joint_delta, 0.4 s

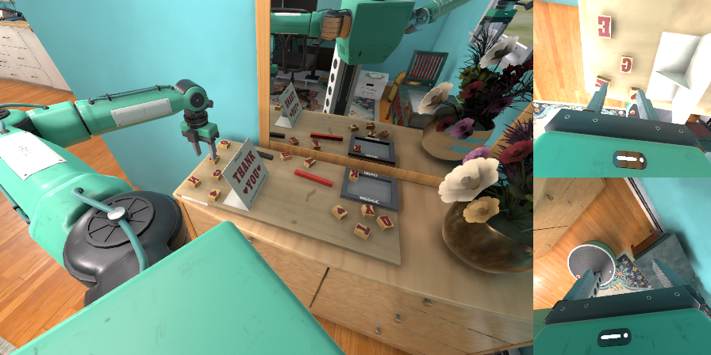R joints 22 113 -5 124 118 -91 29, 374 -439 348, 0 0 -100, 1 -100 0, 110. L joints 87 110 -90 110 90 -86 26, 331 662 149, 0 -1 -100, 44 -90 1, 54. Torso joints 549. Base. Head 50 44. Camera 117 77 614, 45 55 -70, 77 -64 0

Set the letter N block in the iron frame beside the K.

R501498494503495504501500 L478557395490470623333500 T504 B500500500
